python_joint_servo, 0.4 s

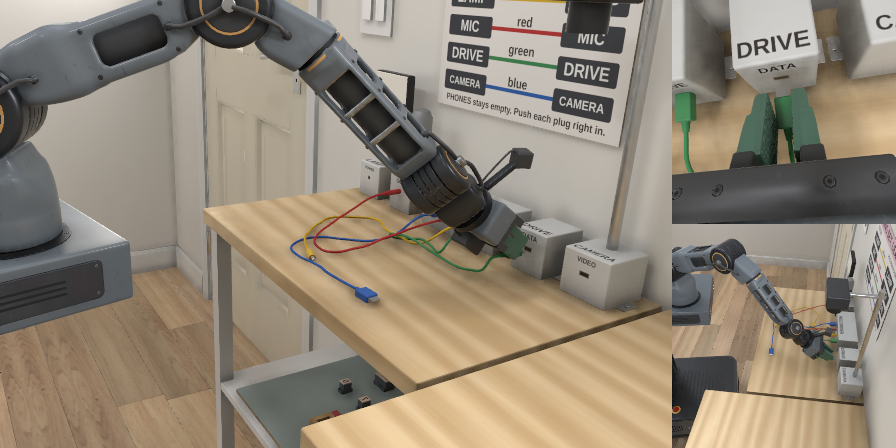R joints 36 60 75 -74 -20 -122, 654 -355 858, 78 -16 -60, -21 -98 0, 16. Torso joints 494. Base. Camera -178 -873 1207, 64 69 -33, 74 -67 3
arm.servo_j([0.629, 1.046, 1.313, -1.287, -0.351, -2.130])
arm.gripper.move(0.016)
torso.move(0.494)
base.move(0.000, 0.000, 0.000)

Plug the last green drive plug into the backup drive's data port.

arm.servo_j([0.615, 1.070, 1.258, -1.351, -0.317, -2.048])
arm.gripper.move(0.000)
